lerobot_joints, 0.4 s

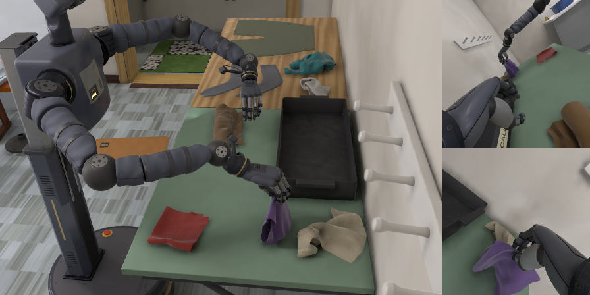R joints 68 43 -73 75 38 -42 47, 747 -287 143, 31 0 -95, 95 0 31, 0, tips 15 44 122, 22 59 125, 3 60 125, -13 55 122, -28 56 109. L joints 89 43 -114 65 -13 55 86, 607 181 132, 2 -38 -93, -16 91 -37, 34, tips 15 -23 125, 21 -72 126, 4 -72 126, -13 -72 122, -27 -74 109. Torso joints 703. Base. Camera 801 -1345 1019, -16 82 -55, 99 15 -6
{"right_j1.pos": 68.5, "right_j2.pos": 43.2, "right_j3.pos": -73.4, "right_j4.pos": 74.5, "right_j5.pos": 37.6, "right_j6.pos": -42.3, "right_j7.pos": 46.8, "right_grip.pos": 0, "right_thumb_x.pos": 14.7, "right_thumb_y.pos": 44.3, "right_thumb_z.pos": 121.5, "right_index_x.pos": 21.9, "right_index_y.pos": 59.1, "right_index_z.pos": 124.6, "right_middle_x.pos": 3.4, "right_middle_y.pos": 59.6, "right_middle_z.pos": 125.2, "right_ring_x.pos": -12.7, "right_ring_y.pos": 55.4, "right_ring_z.pos": 121.8, "right_little_x.pos": -27.6, "right_little_y.pos": 56.2, "right_little_z.pos": 109.3, "left_j1.pos": 88.5, "left_j2.pos": 42.6, "left_j3.pos": -113.5, "left_j4.pos": 64.9, "left_j5.pos": -13.1, "left_j6.pos": 55.3, "left_j7.pos": 85.7, "left_grip.pos": 36, "left_thumb_x.pos": 14.6, "left_thumb_y.pos": -22.5, "left_thumb_z.pos": 124.6, "left_index_x.pos": 20.8, "left_index_y.pos": -71.6, "left_index_z.pos": 125.7, "left_middle_x.pos": 4.1, "left_middle_y.pos": -71.8, "left_middle_z.pos": 125.6, "left_ring_x.pos": -12.8, "left_ring_y.pos": -72.2, "left_ring_z.pos": 121.8, "left_little_x.pos": -27.3, "left_little_y.pos": -74.5, "left_little_z.pos": 109.0, "t1.pos": 703.4, "forward.pos": 0.0, "left.pos": 0.0, "turn_left.pos": 0.0}

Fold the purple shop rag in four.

{"right_j1.pos": 61.8, "right_j2.pos": 47.7, "right_j3.pos": -71.3, "right_j4.pos": 83.5, "right_j5.pos": 27.5, "right_j6.pos": -41.7, "right_j7.pos": 55.7, "right_grip.pos": 0, "right_thumb_x.pos": 19.9, "right_thumb_y.pos": 72.8, "right_thumb_z.pos": 105.1, "right_index_x.pos": 20.1, "right_index_y.pos": 40.4, "right_index_z.pos": 116.5, "right_middle_x.pos": 4.2, "right_middle_y.pos": 49.0, "right_middle_z.pos": 120.4, "right_ring_x.pos": -12.5, "right_ring_y.pos": 55.5, "right_ring_z.pos": 121.6, "right_little_x.pos": -27.6, "right_little_y.pos": 56.6, "right_little_z.pos": 109.3, "left_j1.pos": 88.6, "left_j2.pos": 42.6, "left_j3.pos": -113.5, "left_j4.pos": 64.9, "left_j5.pos": -13.1, "left_j6.pos": 55.3, "left_j7.pos": 85.7, "left_grip.pos": 36, "left_thumb_x.pos": 14.8, "left_thumb_y.pos": -22.3, "left_thumb_z.pos": 124.6, "left_index_x.pos": 20.8, "left_index_y.pos": -71.6, "left_index_z.pos": 125.7, "left_middle_x.pos": 4.1, "left_middle_y.pos": -71.3, "left_middle_z.pos": 125.6, "left_ring_x.pos": -12.8, "left_ring_y.pos": -71.7, "left_ring_z.pos": 121.7, "left_little_x.pos": -27.4, "left_little_y.pos": -73.9, "left_little_z.pos": 109.0, "t1.pos": 703.5, "forward.pos": -0.1, "left.pos": 0.0, "turn_left.pos": 0.0}
